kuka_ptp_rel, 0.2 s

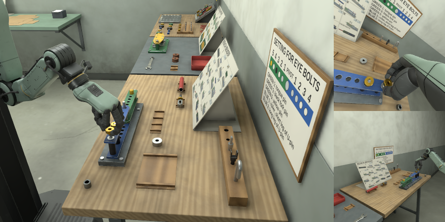R joints 24 -5 132 4 -89 -4, 480 -142 133, 2 1 -100, 94 -33 2, 22, tips 19 35 149, 30 76 150, 8 77 150, -14 51 68. Torso joints 740. Base. Camera 750 -856 626, -10 86 -50, 99 11 -1

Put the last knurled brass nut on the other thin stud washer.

PTP_REL {A1 0.01, A2 -0.47, A3 -0.52, A4 0.01, A5 1.00, A6 -0.08}
GRIP(7.8)
